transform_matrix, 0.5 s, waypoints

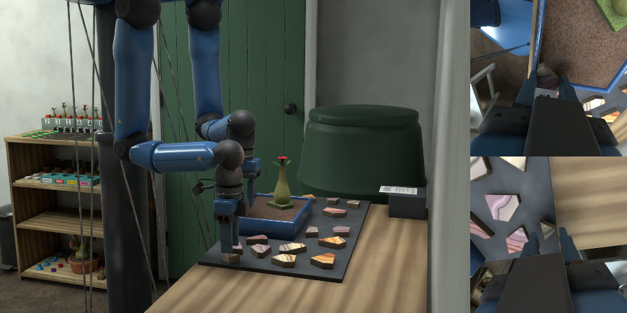R 342 -287 59, 0 0 -100, 3 -100 0, 38. L 305 -73 105, 0 0 -100, 100 0 0, 41. Base. Camera 782 -1490 546, -32 92 -20, 94 33 -1
right matrix: 1.000 0.032 0.000 0.342 0.032 -1.000 0.000 -0.287 0.000 0.000 -1.000 0.059; gripper: 0.038
left matrix: -0.004 1.000 0.002 0.305 1.000 0.004 0.000 -0.073 0.000 0.002 -1.000 0.105; gripper: 0.041
base: 0.000 0.000 0.000

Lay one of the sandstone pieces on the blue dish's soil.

right matrix: 0.999 0.032 0.001 0.342 0.032 -1.000 0.000 -0.288 0.001 0.000 -1.000 0.037
left matrix: -0.003 1.000 0.002 0.306 1.000 0.003 0.000 -0.074 0.000 0.002 -1.000 0.089; gripper: 0.032
